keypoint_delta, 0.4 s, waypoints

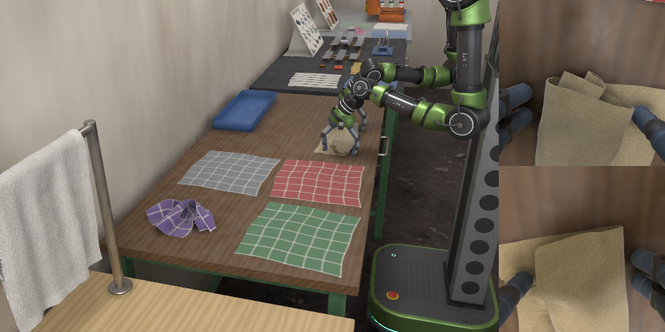R 374 726 1795, 0 100 0, 96 0 -29, 86, tips 0 -52 146, 12 51 147, -12 51 147. L 304 726 1580, 0 100 -1, -96 0 28, 86, tips 0 52 145, 12 -51 147, -12 -51 147. Base. Camera 1585, -1 45 89, 100 3 0

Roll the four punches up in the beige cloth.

R500502500506500498495500502t500503500i500497500m500496500 L499502500508500498494499502t500496500i500505500m500504500 B500500500
